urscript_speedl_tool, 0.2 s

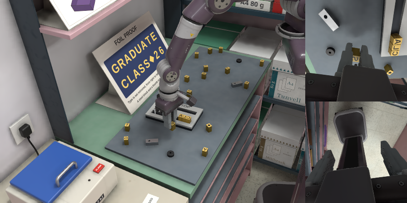R 752 630 1214, 0 100 0, 99 0 -12, 94. L 6 836 943, -1 100 0, 69 1 72, 17. Base. Camera 1783, -4 61 79, 100 7 0

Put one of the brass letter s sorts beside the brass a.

speedl(in_tool([0.000, 0.000, 0.000, 0.00, 0.00, 0.00]), a=5) # right
rq_move(0) # right
speedl(in_tool([0.101, 0.155, -0.009, 0.02, 0.01, -0.55]), a=5) # left
rq_move(255) # left
set_base([0.000, 0.000, 0.00])
